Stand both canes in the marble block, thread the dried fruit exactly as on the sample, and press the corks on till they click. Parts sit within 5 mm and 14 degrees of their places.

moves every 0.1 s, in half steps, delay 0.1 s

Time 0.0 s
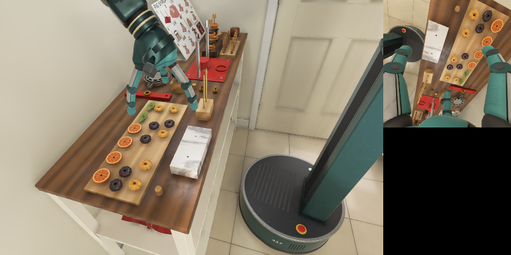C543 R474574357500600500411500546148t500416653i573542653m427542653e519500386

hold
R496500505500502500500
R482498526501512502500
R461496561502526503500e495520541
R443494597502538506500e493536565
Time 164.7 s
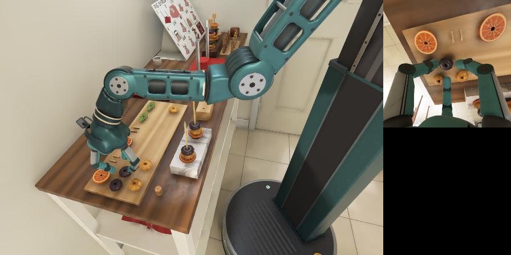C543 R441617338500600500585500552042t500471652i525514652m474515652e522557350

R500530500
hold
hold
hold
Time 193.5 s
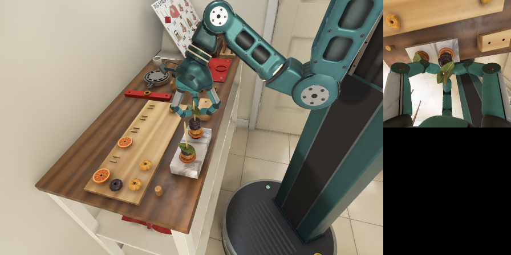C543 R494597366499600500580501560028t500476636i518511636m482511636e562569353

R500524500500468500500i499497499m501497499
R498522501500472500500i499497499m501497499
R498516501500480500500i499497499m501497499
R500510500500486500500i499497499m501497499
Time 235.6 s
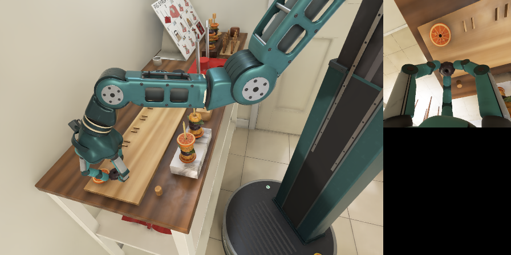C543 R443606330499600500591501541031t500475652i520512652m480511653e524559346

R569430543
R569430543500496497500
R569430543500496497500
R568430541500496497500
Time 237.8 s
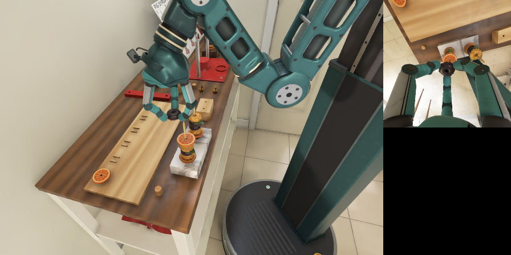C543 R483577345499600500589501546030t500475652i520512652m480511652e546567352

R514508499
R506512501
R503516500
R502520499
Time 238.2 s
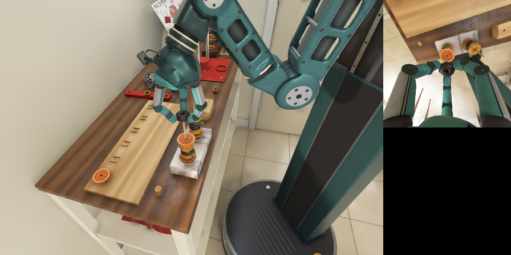C543 R487580345500600500589500546030t500475652i520512652m480511652e550568352

R500524500
R500532500
R500540500
R498546501
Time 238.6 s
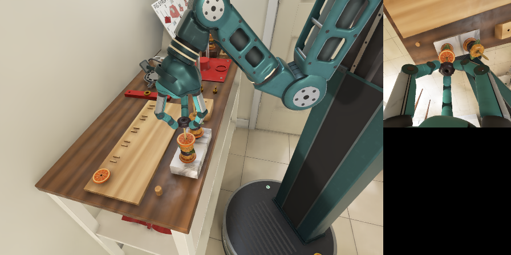C543 R487586345500600500589500546030t500475652i520512652m480511652e555569352

R498548501
R498540501i493495497m508494497
R500528500i493495497m507494497
hold
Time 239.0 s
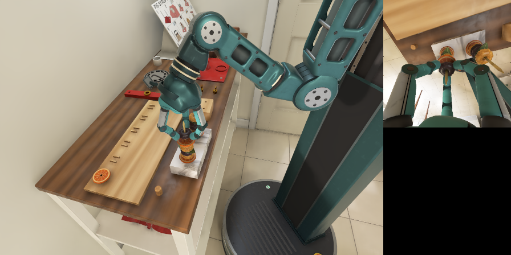C543 R486595345500600500589500546030t500475652i520512652m480511653e560569352

R500504500i493495497m507494497
R500500500i493494497m507494497
Ri493494497m507494497
Rt500505498i495496498m506496497
R500498500t500502499i498499499m502499499
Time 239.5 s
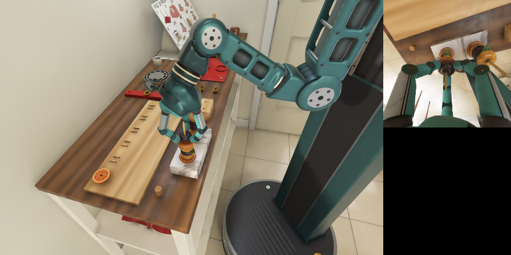C543 R486596345500600500589500546030t500475652i520512652m480511653e560569352

R500494500t500499500i501500500m499500500
R500484500t500498500i501501500m499501500
R499470498t500498500i502501500m498501500
R494448499t500498500i502501500m498501500
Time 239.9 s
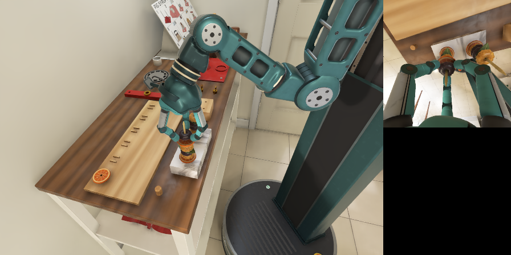C543 R486593345500600500589500546035t500473652i522513653m479512653e559569352

R486436498t500495500i505503500m494503500
R462456493500498500500t500489500i510505500m490506500
R435488486t500485500i513508500m486508500
R418518484t500484500i514508500m485508500
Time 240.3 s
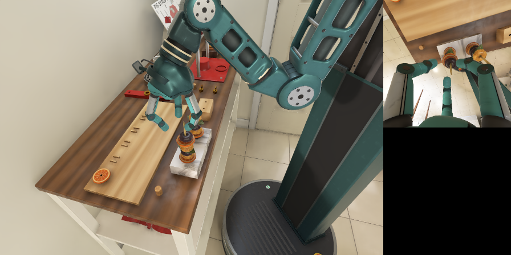C543 R478584344500600500588500547054t500463652i530517653m470517653e546567352

R411538481t500490500
R408548481
R408548481i503502500
R408548481500498503500
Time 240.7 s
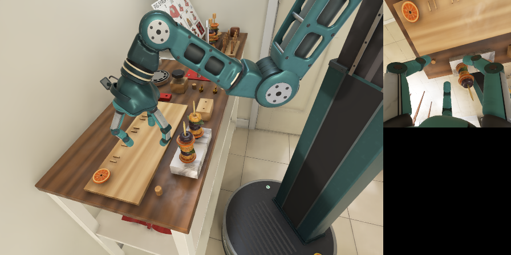C543 R459593340501600500588499547076t500453652i540523653m460523653e534563351

R407550482
R407550482
R408548481
R417544482501498502500
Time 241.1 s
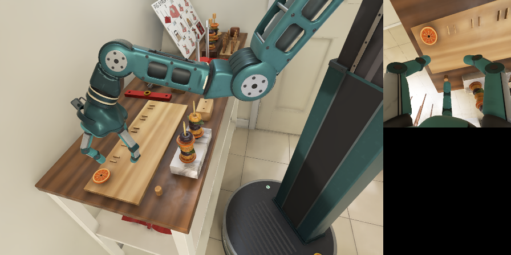C543 R439603337501600500588500548077t500453652i540523653m460523653e519556349

R429538485
R447528489
R468518494
R483510498
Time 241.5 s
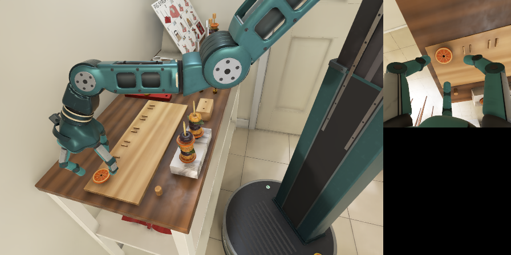C543 R427609335501600501587499548077t500453652i540523653m460523653e508547348

hold
R497500500
hold
hold
hold
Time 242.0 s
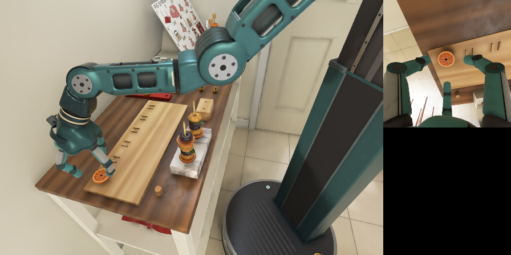C543 R426610334500600500587500548077t500453652i540523653m460523653e507546348

R498512501t500505500i496497500m505497500
R497524500
R494534499t500505500
R496538498t500505500i495497500m505497500
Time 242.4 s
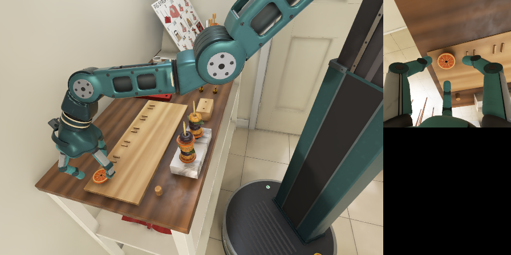C543 R425615334500600500588500548068t500458652i537521653m464521653e505545347

R497534500t500505500i495497500m505497500
R500528500t500505500m505497500
R500518500t500505500i495497500m505497500
R500510500t500505500i495497500m505497500
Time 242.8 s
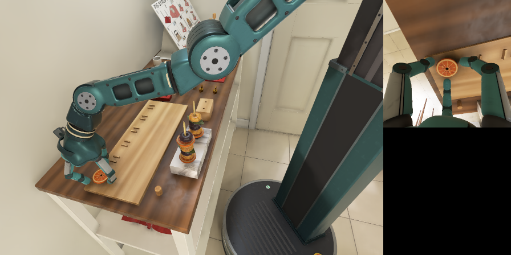C543 R425621334500600500588500548056t500464652i532518653m469518653e503542347

Rt500505500i495497500m505497500
Rt500505500i495497500m505497500
Rt500505500i495497500m505497500
R500500500t500501500i499499500m502499500
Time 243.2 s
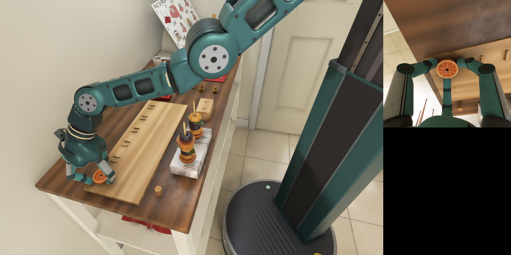C543 R425621334500600500587500548046t500469653i527516653m473515653e503542347

R500488500t500503499i495497498m506497498
R501470502t500506498i491495496m510494496
R510452507
R525442516498502501500
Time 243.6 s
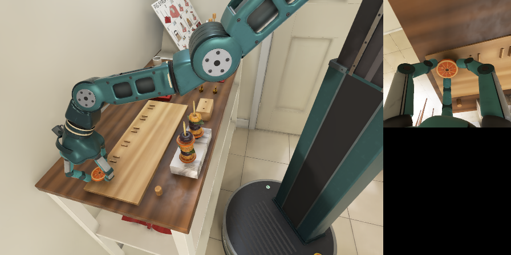C543 R426615335500600500587500549044t500469653i526515652m475515653e506545348

R547446530500506500500t500507498m508495497
R565450541499508498500
R573452548499508498500
R574452549502506499500
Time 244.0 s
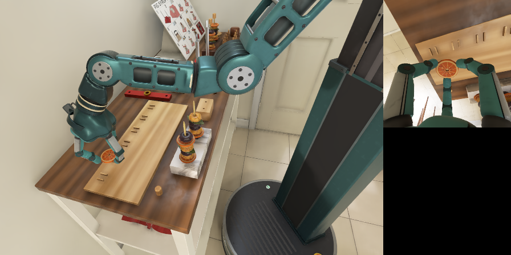C543 R438604343499600499590501544043t500469652i526515652m475515653e520556351

R575454551502506499500
R577454550500508497500
R577452550500508497500
R574452549500508497500
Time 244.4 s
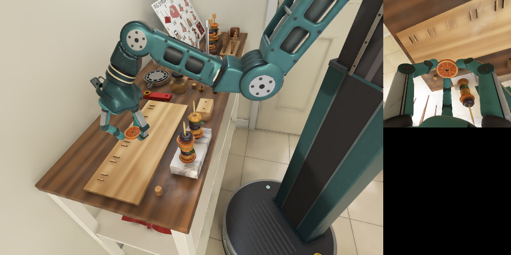C543 R455593353499600500592501539043t500470652i526515652m475515653e532562355

R574452549500508497500
R574454549500508497500
R568458544499506498500
R557464537499506498500
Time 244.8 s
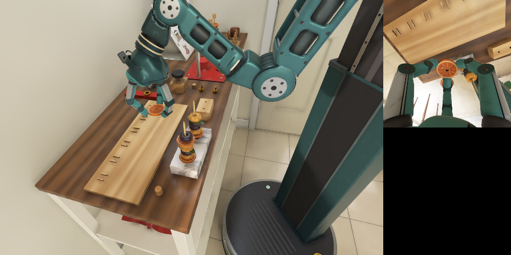C543 R471583363499600500594501534043t500470652i526515652m475515653e540565357

R540474527
R523484518502502499500
R512492509
R505496504
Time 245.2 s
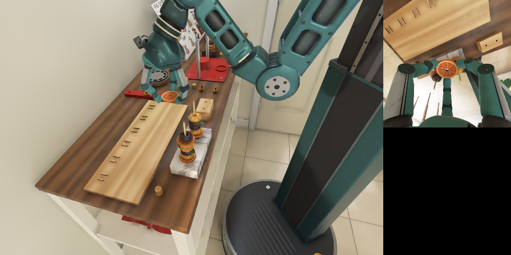C543 R478579367499600500595501532043t500470652i526515652m475514653e542566359

hold
Ri494495498m508494497
Ri494495498m507494497
R500500500
Ri494495498m507494497
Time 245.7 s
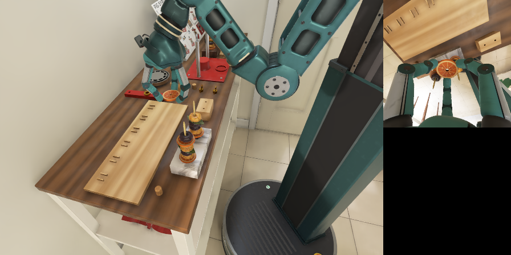C543 R478579367499600500595501532043t500470652i526515652m475514652e542566359

Ri494495498m507494497
Ri493495498m507494497
Rm507494497
R503500500i493495497m507495497
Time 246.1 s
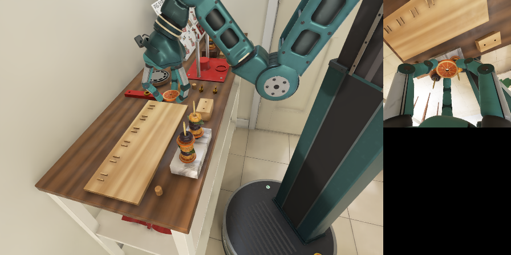C543 R478579367499600500595500532043t500470652i526515652m475514652e542566359

R512500499i493495497m506495497
R523500498i493494497m506495497
R539500496i493494498m506495498
R551500495i494495498m506494498
